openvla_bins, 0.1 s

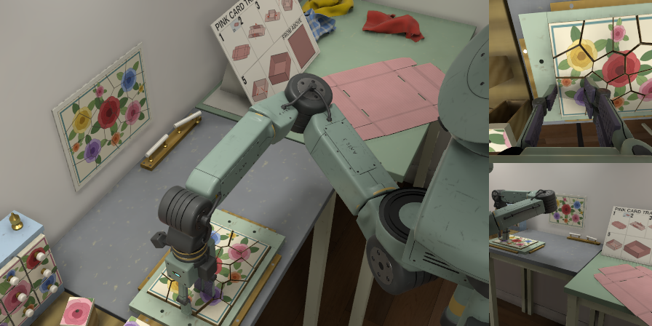R -96 260 1098, 1 74 68, 55 -57 61, 46. Base. Camera 976, -1 -74 -67

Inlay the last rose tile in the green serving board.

128 129 128 128 128 128 87 128 128 128
